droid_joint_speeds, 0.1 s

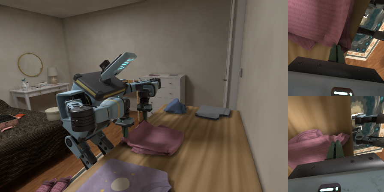R joints 128 40 -95 135 -88 85 4, 356 -135 857, 0 1 -100, -100 0 0, 4. L joints 129 44 -97 136 92 -85 1, 359 156 857, 0 1 -100, -100 0 0, 2. Torso joints 330. Base. Camera 876 -912 1333, -43 87 -24, 90 43 -4

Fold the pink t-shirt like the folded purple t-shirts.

[0.06, -0.03, 0.30, -0.40, 0.30, 0.27, -0.35, 0.95, 0.12, -0.05, 0.23, -0.39, 0.32, -0.21, -0.33, 0.96, 0.035, 0.000, 0.000, 0.00]
